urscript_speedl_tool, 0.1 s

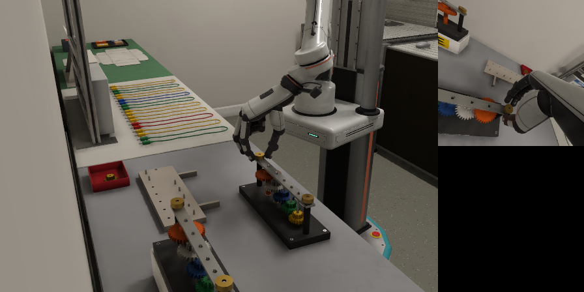R 95 528 1150, -4 100 1, -100 -4 -4, 27, tips 19 41 176, 34 88 178, 9 91 178, -14 59 84, -31 57 76. Base. Camera 1452, -1 40 92, 100 3 0

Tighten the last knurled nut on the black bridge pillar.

speedl(in_tool([-0.004, -0.002, 0.003, 0.00, 0.05, -1.17]), a=5)
rq_move(215)
set_thumb([0.000, 0.000, 0.000])
set_index([0.000, 0.000, 0.000])
set_middle([0.000, 0.000, 0.000])
set_ring([0.000, 0.000, 0.000])
set_little([0.000, 0.000, 0.000])
set_base([0.000, 0.000, 0.00])
